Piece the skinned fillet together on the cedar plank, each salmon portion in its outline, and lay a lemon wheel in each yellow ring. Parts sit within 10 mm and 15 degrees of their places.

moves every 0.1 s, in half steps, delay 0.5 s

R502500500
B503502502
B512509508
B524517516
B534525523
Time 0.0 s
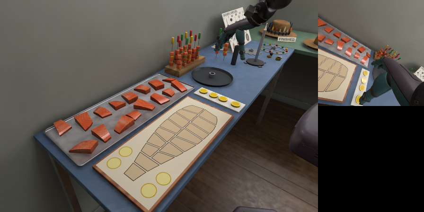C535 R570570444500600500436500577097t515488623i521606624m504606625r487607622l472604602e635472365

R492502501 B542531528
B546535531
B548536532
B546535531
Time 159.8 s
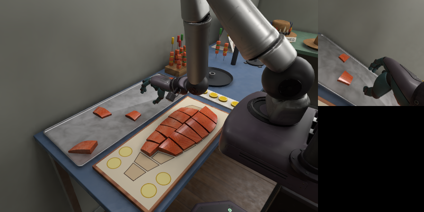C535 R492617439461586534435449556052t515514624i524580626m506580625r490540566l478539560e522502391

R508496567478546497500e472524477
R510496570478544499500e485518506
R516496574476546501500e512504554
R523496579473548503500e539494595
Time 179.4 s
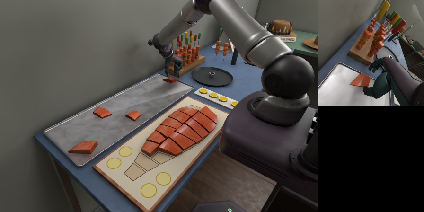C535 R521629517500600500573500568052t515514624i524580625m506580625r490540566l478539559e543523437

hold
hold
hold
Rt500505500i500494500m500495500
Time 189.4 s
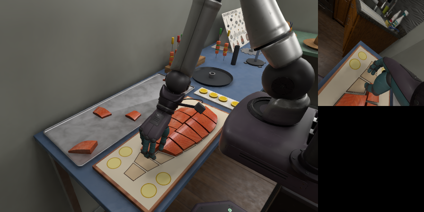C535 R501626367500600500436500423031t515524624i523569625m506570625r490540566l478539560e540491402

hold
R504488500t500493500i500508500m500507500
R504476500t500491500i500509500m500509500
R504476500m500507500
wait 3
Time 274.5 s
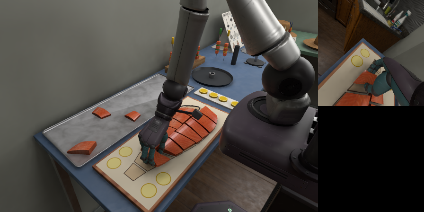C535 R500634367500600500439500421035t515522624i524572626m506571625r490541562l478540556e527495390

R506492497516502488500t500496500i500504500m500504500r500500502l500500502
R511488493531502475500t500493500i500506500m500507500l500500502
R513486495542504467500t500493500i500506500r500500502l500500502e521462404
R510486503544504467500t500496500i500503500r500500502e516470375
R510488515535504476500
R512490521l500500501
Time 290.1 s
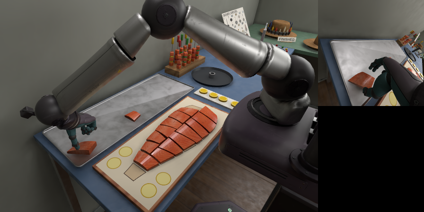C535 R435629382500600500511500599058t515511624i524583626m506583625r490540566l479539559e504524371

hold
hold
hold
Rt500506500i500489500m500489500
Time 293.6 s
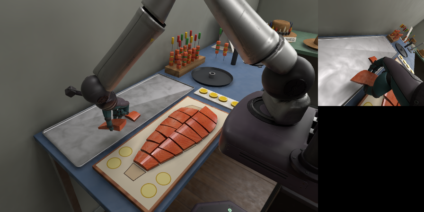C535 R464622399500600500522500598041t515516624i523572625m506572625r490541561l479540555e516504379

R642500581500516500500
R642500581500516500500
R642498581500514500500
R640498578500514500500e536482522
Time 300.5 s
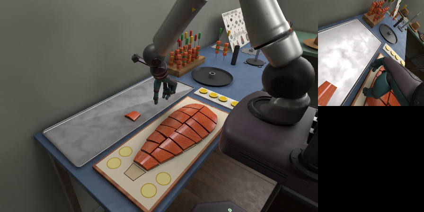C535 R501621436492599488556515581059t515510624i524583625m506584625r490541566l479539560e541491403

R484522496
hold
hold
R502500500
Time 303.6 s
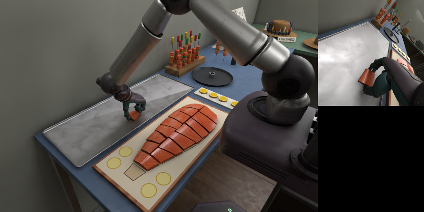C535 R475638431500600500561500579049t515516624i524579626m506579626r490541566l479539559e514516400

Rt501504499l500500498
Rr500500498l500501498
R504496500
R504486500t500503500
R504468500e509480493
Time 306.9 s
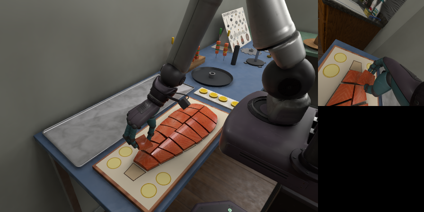C535 R487620370498600498418497442039t515519625i523572626m506572625r490541564l478539558e539486387

R499512492
hold
hold
hold
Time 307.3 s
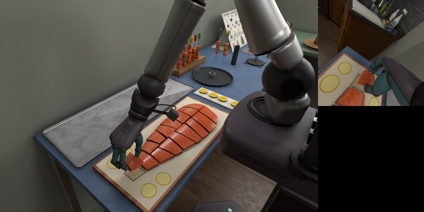C535 R480624353500600501436501423039t515519625i523572626m506572625r490541565l478539558e531491383

R502500500
R498506500500504500500
R496514500500508500500
R498526500
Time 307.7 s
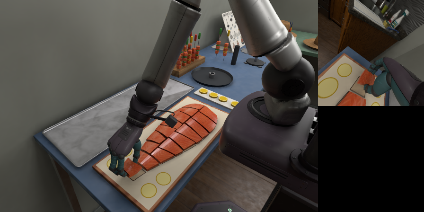C535 R479626351500600501437500422039t515519625i523572626m506572625r490541565l478539559e527493383

R500536500
R502538502
R502532502
R502520500
hold
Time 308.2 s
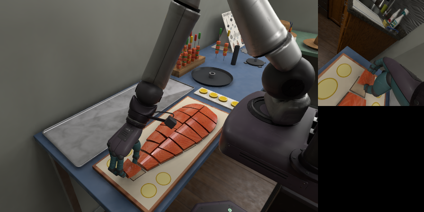C535 R479627351500600501435500424039t515519625i523572626m506572625r490541565l478539559e527494383

hold
hold
hold
R504498502t500502500i500499500m500501500l501500500
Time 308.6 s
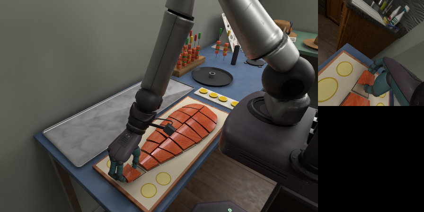C535 R478633351500600500434500425039t515519625i523572626m506572625r490541565l478539559e522499384

R506496503502500498500t500498500i500504500m500504500r500500501l501500501
R508492501511498489500t500495500i500508500m500508500
R510490497522496480500t500494500i500508500m500508500e511478443
R512488501529496477500e513474403
R515488510531496477500e514478381
R516490518524498483500e512484411
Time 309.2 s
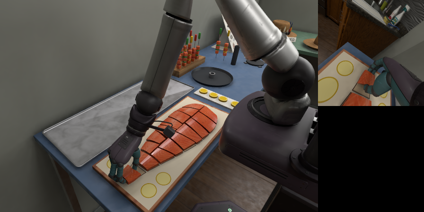C535 R478635351500600501434500425039t515518625i524572626m506572625r490541565l478539559e521500384

R518492522e509490455
R516496518e506496487
R511498511
hold
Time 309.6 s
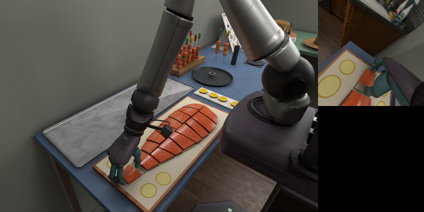C535 R480634352509599510436513424054t514513625i524581626m506581625r490541566l479539559e522497377

hold
hold
R502478498i500501500m500501500
R500456500500502500500
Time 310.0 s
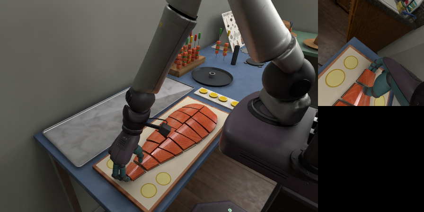C535 R483632355516597520438526426055t514512625i524581626m506582625r490541566l479539559e524495366

R502440518498508500500
R507438545498520502500
R516452590498538504500
R526466628495554506500
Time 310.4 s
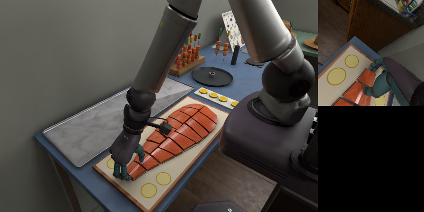C535 R483632355516597521438526426055t514512625i524581626m506582625r490541566l479539559e525495366

R537482653495568506500
R549492667495574507500
R561496668497578508500
R572498665497580508500
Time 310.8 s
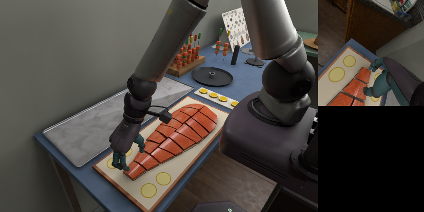C535 R483623359517597519433525430056t514512625i524582626m506583625r490541566l479539559e531490364

R580498660499582508500
R589500657499582508500
R595500652501584510500
R602498651503584510500
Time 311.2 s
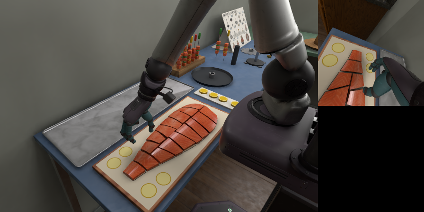C535 R489620384518598509411520459056t514512625i524582626m506583625r490541566l479539559e537485374

R608498645505584509500
R613498640505584509500
R617500634505582507500e498514538
R622500629505582507500e493516540
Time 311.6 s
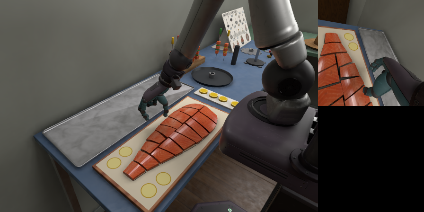C535 R501620411516599499401516504056t514512625i524582626m506583625r490541566l479539559e542484386

R629500623507580507500e493520541
R635498618507580505500e497520546
R641498609509578505500
R645498601510576503500
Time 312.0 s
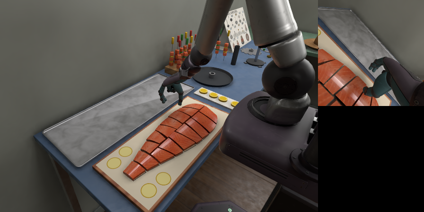C535 R518620435508600495414510550056t514512625i524582626m506583625r490541566l479539559e544484393

R647504589508572501500
R642510579508568501500
R624522561506556501500
R600534544506544501500e479556560
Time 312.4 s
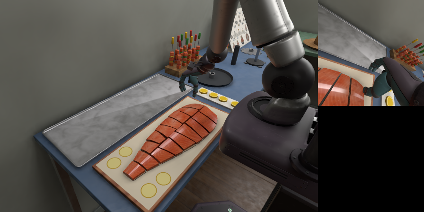C535 R539620455502600495446505584056t514512625i524582626m506583625r490541566l479539559e544487400

R564538525504528498500e472556549
R535536510e470548537
R514524504e480530520
R506512499502502500500
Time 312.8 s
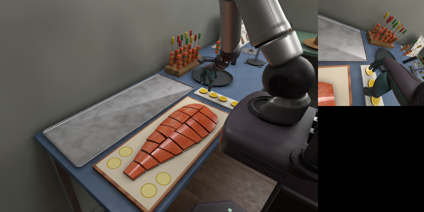C535 R563621470500600499484501599056t514512625i524582626m506583625r490541566l479539559e545492410

hold
hold
hold
hold
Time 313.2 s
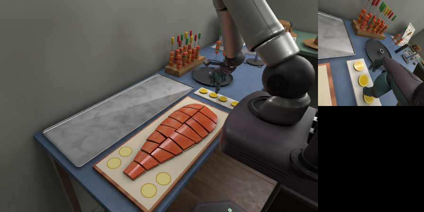C535 R573627475500600501500499600056t514512625i524582626m506583625r490541566l479539559e542500419

hold
R500500498
R498500498
hold
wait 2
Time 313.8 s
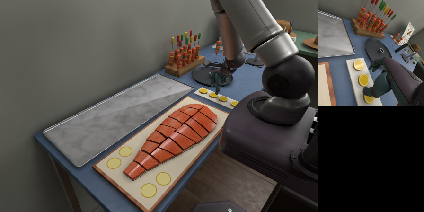C535 R574628475500600502501498600056t514512625i524582626m506583625r490541566l479539559e541502420

R502518500
R500534500
R500540500
R500534500
R502526498
R502518498500500500500
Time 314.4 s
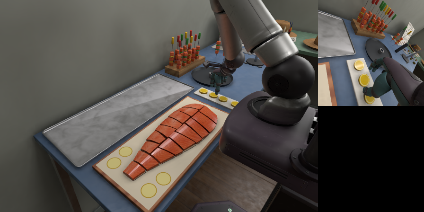C535 R573629475500600502501498600056t514512625i524582626m506583625r490541566l479539559e540502420

R502512498
hold
hold
hold
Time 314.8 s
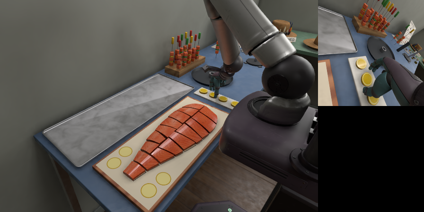C535 R573634475500600502500498600056t514512625i524582626m506583625r490541566l479539559e538508423

Rt501511500i500489500m500489500
R500500498t501503500i500498500m500498500
Rt501507499i500498499m500498499r500500497l500500498
Rt501508499i500498499m500498499l500500497
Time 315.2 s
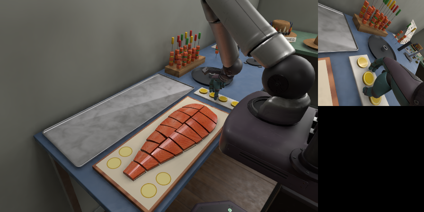C535 R573636475500600502501498600056t515512625i524582626m506583625r490541566l479539559e537510425

Rr500500497
Rr500500497l501500497
Rt500504499i500498500m500497500
Ri500497500r500501498l500501498
Rt500504499m500497500r500501498
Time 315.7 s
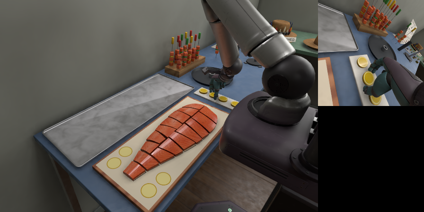C535 R573636475500600501501499600049t515515625i524578626m506578625r490541565l479539559e537510425

Rl500501499
Rt500505500
hold
Rm500497500
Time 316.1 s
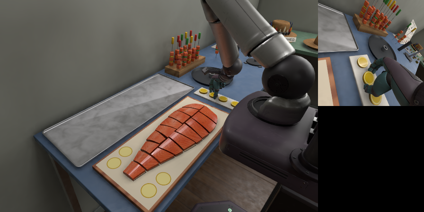C535 R573637475500600502500498600040t516520624i524575625m506575625r490540561l479539555e537510425

hold
R502498500
hold
R502486500
R500466498
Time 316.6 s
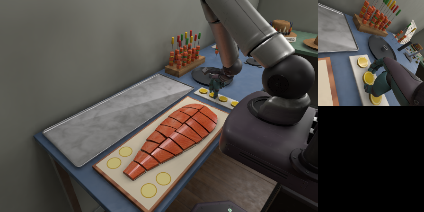C535 R573636475500600502500498600039t515521624i524574625m506574625r490541559l479540554e537510425

R482444496500494500500t500506499i499496500m500496499
R453426491500484500500e521424436
R413426482500470500500e515422419
R375438470500456500500e506432414
R350458457500446500500e497450419
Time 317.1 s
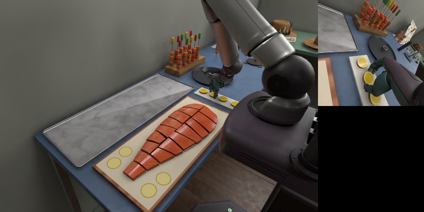C535 R573635475500600502500498600039t515521624i524574625m506574626r490541559l479540554e537510425

R337476443500440500500e486468428
R337490431500438500500e479480437
R340496421500438502500e478488443
R343498412500438502500e480490445
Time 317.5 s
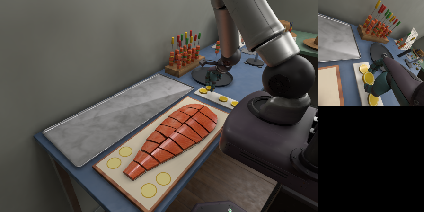C535 R564624474500600502490498599038t515521624i523573626m507573625r490541559l479540554e540498416

R350498402500438502500e482492448
R355498395500438502500e484492450
R362498386500438500500e485494452
R369498378500438500500e487494452
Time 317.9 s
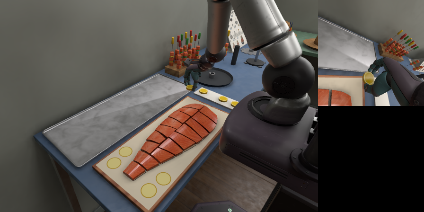C535 R537620464500600502457498590038t515521624i523573626m507573625r490541559l479540554e538492403

R376498371500438502500e489496454
R385498364498440502500e489498456
R391498359498440502500
R400498352500440500500
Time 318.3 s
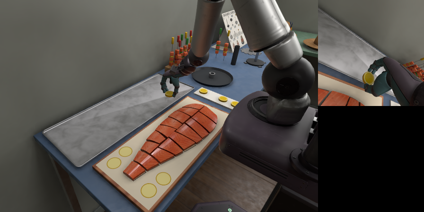C535 R512620448499600501428498570038t515521624i523573626m507573625r490541559l479540554e535490393

R409500347500442500500
R417498342500442502500
R428498337498442502500e490504463
R439498334498444502500
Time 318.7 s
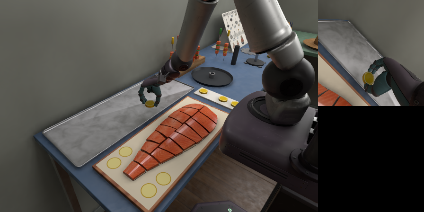C535 R491620426499600501409498540038t515521624i523573626m507573625r490541559l479540554e533489385

R451500333498446500500
R461506347500450500500
R475516368500458500500
R485526404500470502500
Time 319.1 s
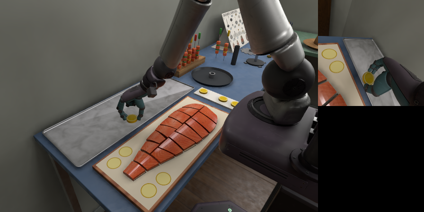C535 R475620401499600501400499507038t515521624i523573626m507573625r490541559l479540554e532489379

R494532443498482502500
R499526474
R501516492
hold
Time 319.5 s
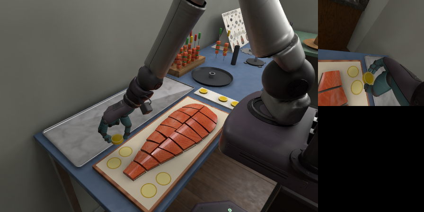C535 R467621374499600500403499477038t515521624i523573626m507573625r490541559l479540554e530490372

hold
hold
hold
hold
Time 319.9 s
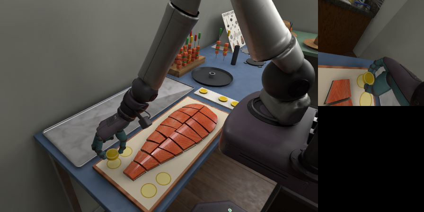C535 R465626364499600499406498467038t515521624i523573626m507573625r490541559l479540554e525494369

R506498501
hold
hold
R504498502
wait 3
